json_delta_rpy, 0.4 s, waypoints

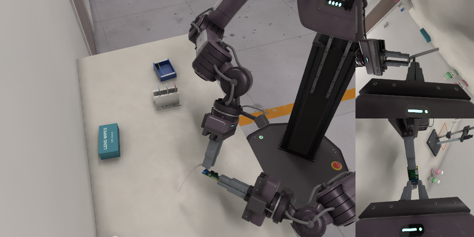R 561 -179 156, 64 -2 -76, 76 -3 64, 16. L 580 -130 130, -3 -100 0, 64 -2 -77, 0. Camera 945 2 850, -52 -36 -77, -49 87 -7

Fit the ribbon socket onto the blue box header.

{"right": {"position": {"x": 2.7, "y": -1.4, "z": -1.3}, "grip": 0.00}, "left": {"position": {"x": 0.0, "y": 0.6, "z": -0.3}, "rotation": {"roll": 0.0, "pitch": 0.0, "yaw": 0.1}}}
